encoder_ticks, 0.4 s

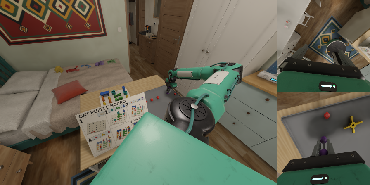R joints 90 108 -118 81 -85 61 -87, 250 -811 67, 1 0 -100, -86 51 -1, 21. L joints 140 67 -124 99 110 -101 28, 518 459 448, 0 0 -100, 0 -100 0, 110. Torso joints 735. Base. Head -55 43. Camera 100 -70 694, 42 -60 -68, -82 -57 0
3075,3272,701,2965,1080,2747,1055,21,3646,2814,636,3172,3296,904,2364,110,735,0,0,2048,1421,2538

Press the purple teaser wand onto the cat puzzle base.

3057,3257,775,3125,1009,2799,1211,0,3646,2813,636,3172,3296,904,2363,110,735,0,0,2048,1422,2538
